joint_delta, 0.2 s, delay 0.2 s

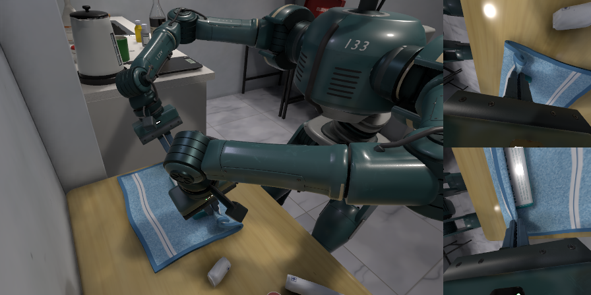R joints 96 34 -108 83 -59 78 -45, 467 -136 61, -31 25 -92, 95 -3 -32, 3. L joints 91 25 -101 77 -63 81 -41, 473 73 59, -32 -24 -92, 94 -2 -33, 4. Torso joints 325. Base. Camera 661 395 475, -44 -69 -57, -85 52 4

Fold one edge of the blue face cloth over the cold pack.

R480487500467504504480497 L482486498465503507478502 B500500500
